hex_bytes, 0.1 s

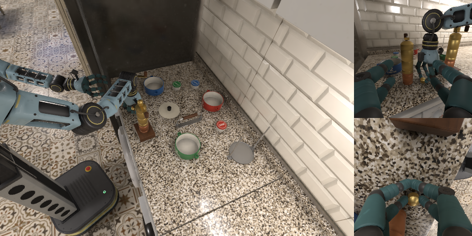R -190 795 654, 0 100 0, -81 0 -59, 0, tips 19 -9 127, 19 2 124, -19 17 130, -19 -16 130. L -348 677 716, 100 0 1, 1 0 -100, 68, tips 19 42 131, 19 -42 131, -19 -42 131, -19 42 131. Base. Camera 813, 4 79 61, 100 -5 0

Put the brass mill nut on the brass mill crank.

800800800800800800FFF8007AF82680086D83D800872840800795840800800800800800800651800800800800800800800800800800800800800800800
